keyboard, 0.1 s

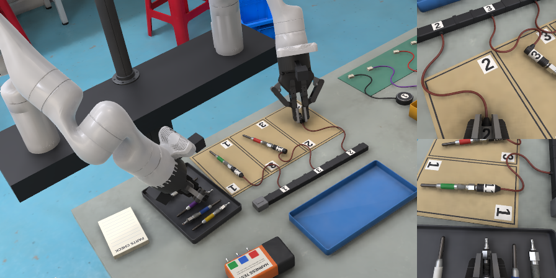R -127 764 737, 38 86 33, 66 0 -75, 8. L 119 766 972, 4 87 -49, -100 0 -9, 11. Camera 794, -9 64 76, 99 14 0

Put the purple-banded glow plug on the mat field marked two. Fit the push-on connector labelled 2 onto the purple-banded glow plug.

R> r6 x8 L> r4 x10
